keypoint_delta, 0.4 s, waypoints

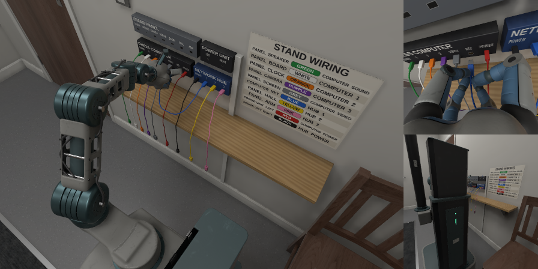R -145 762 895, 29 65 70, 18 69 -71, 9, tips 0 -14 157, 21 0 125, 0 14 160, -14 0 160. Base. Camera 1693, 0 80 61, 100 0 0

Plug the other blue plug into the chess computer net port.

R504505506501505494498492508t500500500i500500500m500493497r507500497 B500500500
